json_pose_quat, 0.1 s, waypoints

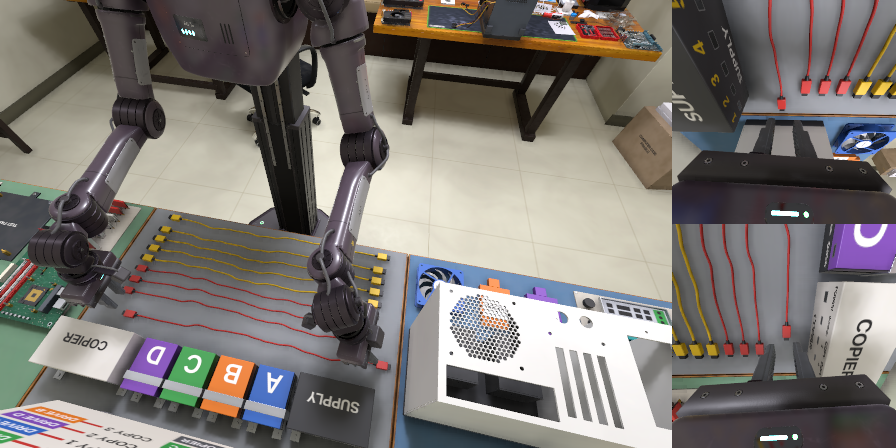R 568 -148 843, 6 -6 -100, 98 20 5, 25. L 508 459 841, -1 41 -91, -100 0 1, 25. Base. Camera 688 423 1540, -55 -16 -82, -29 96 1
{"right": {"position": [0.568, -0.148, 0.843], "rotation": [0.044, 0.632, 0.774, -0.003], "gripper": 0.025}, "left": {"position": [0.508, 0.459, 0.841], "rotation": [0.146, -0.689, 0.693, 0.151], "gripper": 0.025}, "base": [0.000, 0.000, 0.000]}

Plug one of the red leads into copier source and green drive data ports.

{"right": {"position": [0.579, -0.150, 0.813], "rotation": [0.027, 0.666, 0.745, 0.020]}, "left": {"position": [0.513, 0.476, 0.811], "rotation": [0.135, -0.724, 0.660, 0.149]}}
